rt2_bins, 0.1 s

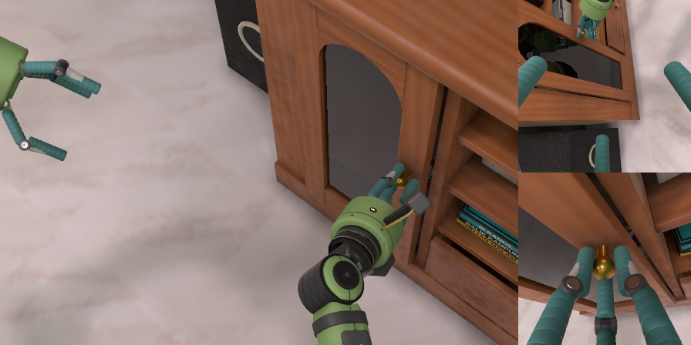R 677 -67 401, 91 20 -38, 21 -98 -1, 22. L 418 231 609, 38 -77 -51, -92 -24 -32, 102. Camera 186 -362 1484, 31 37 -88, 66 -75 -9

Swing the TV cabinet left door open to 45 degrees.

0 126 128 128 128 128 126 255 128 128 128 128 128 128 0
